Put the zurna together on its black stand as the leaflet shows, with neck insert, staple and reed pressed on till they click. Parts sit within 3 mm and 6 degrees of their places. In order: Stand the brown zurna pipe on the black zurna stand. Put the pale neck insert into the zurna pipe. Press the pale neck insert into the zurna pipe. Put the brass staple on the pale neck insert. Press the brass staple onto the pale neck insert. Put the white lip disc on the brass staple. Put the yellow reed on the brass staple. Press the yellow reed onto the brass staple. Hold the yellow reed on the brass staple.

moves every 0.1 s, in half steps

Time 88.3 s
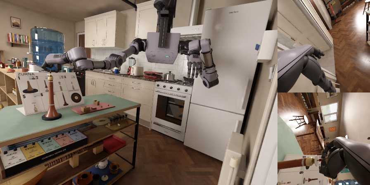C511 R365520460445570546419470449000t515535609i521552610m505543574r489540566l473538560e455495519 L582509468500600500524500597096t515512623i526395624m505394625r484394622l460398603e641519512

Rt501503498i500497497m500500498r500500498l500500498
Ri500496497m500500497r500500497
Rt501505498i500495498m500500497r500500497l500500497
R500498500t501503499i500497499m500500497r500500497
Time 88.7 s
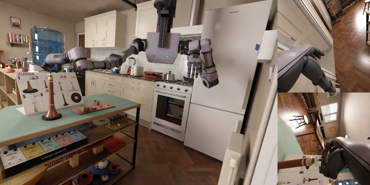C511 R365520460445570546419470449000t515535609i521552610m505543571r489540563l473538557e455495519 L582509468500600500524500597096t515512623i526395624m505394625r484394622l460398603e641519512

R500496500m500500497r500500497l500500498
Rm500500497r500501498l500501498
Rm500501498
R500498500
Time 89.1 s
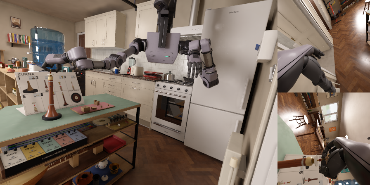C511 R365520460445570546419470449000t516535609i521551610m505544568r489541560l473538555e455495519 L582509468500600500524500597096t515512623i526395624m505394625r484394622l460398603e641519512

hold
hold
R498500498
R498502498
R498502498
